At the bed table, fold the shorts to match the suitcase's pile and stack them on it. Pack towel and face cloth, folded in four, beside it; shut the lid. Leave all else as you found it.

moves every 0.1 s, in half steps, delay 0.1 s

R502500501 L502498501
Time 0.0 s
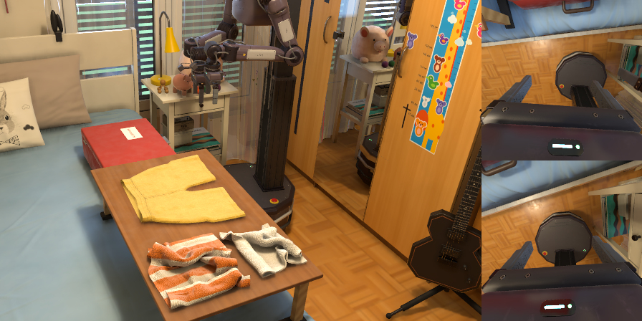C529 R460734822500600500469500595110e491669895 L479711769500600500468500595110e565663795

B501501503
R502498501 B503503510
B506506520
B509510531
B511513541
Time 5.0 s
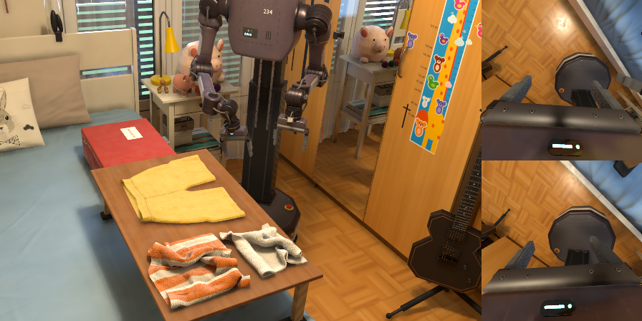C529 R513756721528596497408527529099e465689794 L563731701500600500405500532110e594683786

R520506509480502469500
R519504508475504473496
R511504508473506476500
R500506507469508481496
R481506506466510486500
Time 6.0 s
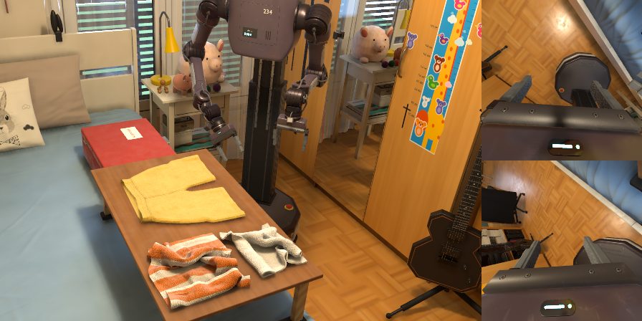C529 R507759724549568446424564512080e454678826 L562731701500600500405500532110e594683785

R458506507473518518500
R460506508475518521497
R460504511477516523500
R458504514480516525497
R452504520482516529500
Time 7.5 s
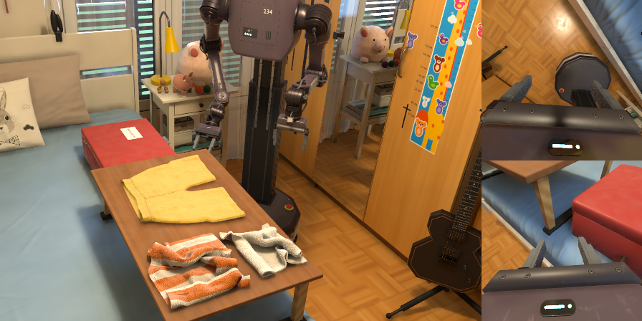C529 R470763739472549418404494528060e473670842 L563731701500600500405500532110e594683785

R462502522506510536496
R465502525509508536500
R466502527511508533500
R469504530511508533500
R471504531513508534495
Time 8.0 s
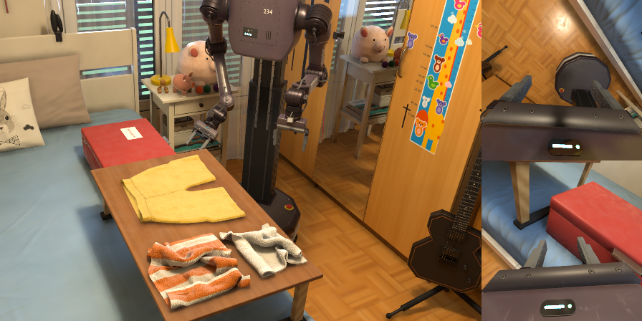C529 R459764747449543426416458534056e481673840 L563731701500600500405500532110e594683785

R472502529515508535500
R470500528516508533500
R472500529517506532500
R472502529517506532496
R472502529517506532500
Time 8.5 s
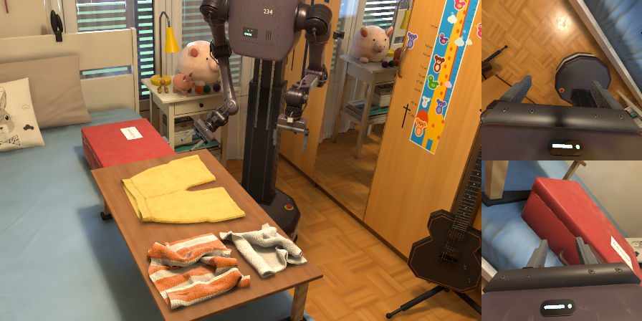C529 R452764754433536434434432530047e485675836 L563731701500600501405500532110e594683785

R473500528520506531500
R473500528521506529500
R474500526521504529497
R476502527521504529500
R476502527521504529500
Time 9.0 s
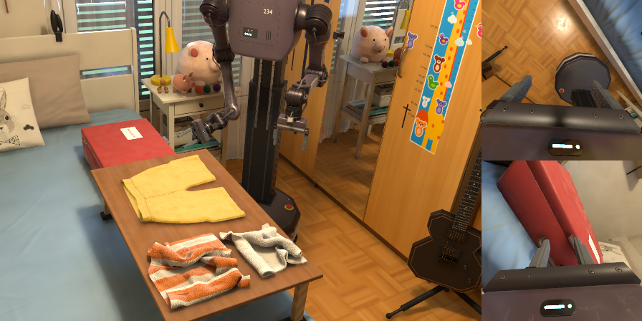C529 R444765762421525444460410516044e490679829 L563731701500600500405500532110e594683785

R476500527524504529500
R476500527525504527496e517510473
R474500526525504527500e524510470
R480502525521504525500e526510467
R490500515513502516500
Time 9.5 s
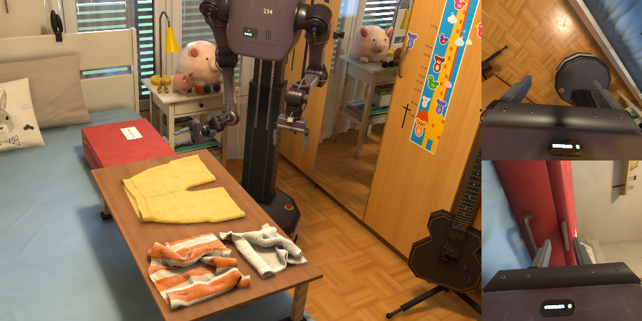C529 R438765768414516451483401497040e493681822 L563731701500600500405500532110e594683785

hold
hold
hold
hold
R487498494497500505495
R479498488493502510500
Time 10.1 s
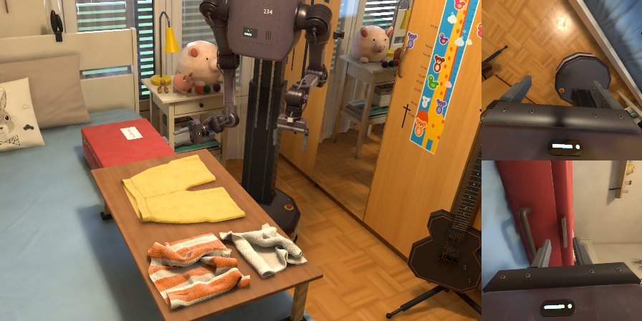C529 R437765770413513452488401493040e495682819 L563731701500600500405500532110e594683785

R484500491
R497500498499500502500
R497500500499500502495e490506483
R486498495497500508500e490514456
R476496488495500511496e489518433
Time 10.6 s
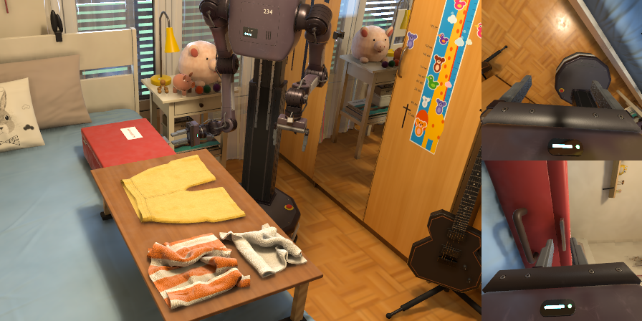C529 R433765767412506452495400497030e493686809 L563731701500600500405500532110e594683785

R478498487494500508500e490514441
R479500485497500505496e493506468
R476500488e495502494
R475498490499500502500e494500508
Re499500509
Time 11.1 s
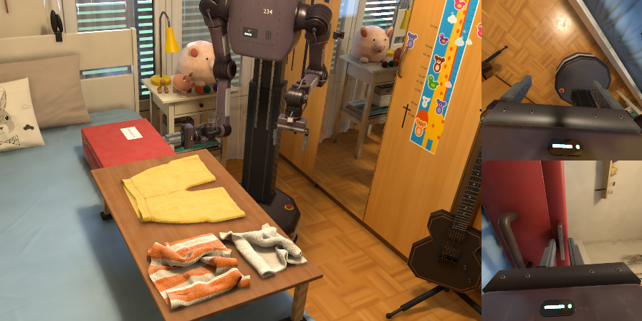C529 R427764764412500452500400500022e491687801 L563731701500600500405500532110e594683785

R497500500
R500500500
R500500500500500500495
hold
R502500501500500500495
hold
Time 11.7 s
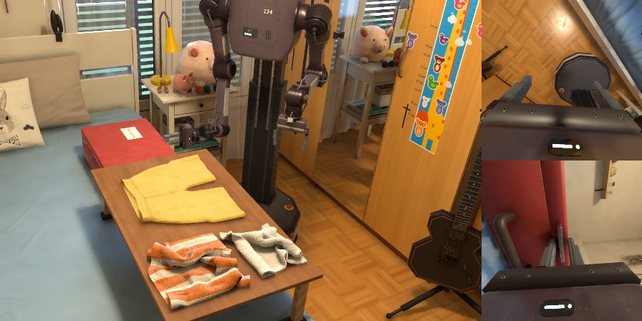C529 R426765763412500452500400500018e491688802 L563731701500600500405500532110e594683785

R499498502500500500495
hold
R500500503
R502500501500500500495
hold
